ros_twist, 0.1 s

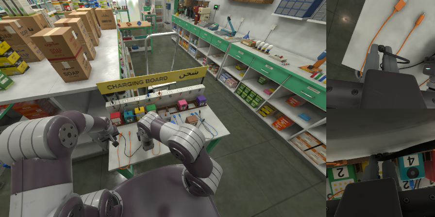R 502 8 18, 86 10 -50, -11 99 0, 11. L 408 186 137, 20 6 -98, 28 -96 -1, 10. Base. Camera 16 -22 771, 64 -19 -74, -29 -96 0

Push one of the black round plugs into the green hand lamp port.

right_twist: {linear: {x: -0.021, y: -0.003, z: 0.025}, angular: {x: 0.00, y: 0.00, z: 0.00}}
right_gripper: {position: 0.000}
left_twist: {linear: {x: 0.000, y: 0.000, z: 0.000}, angular: {x: 0.00, y: 0.00, z: 0.00}}
left_gripper: {position: 0.000}
cmd_vel: {linear: {x: 0.000, y: 0.000}, angular: {z: 0.00}}
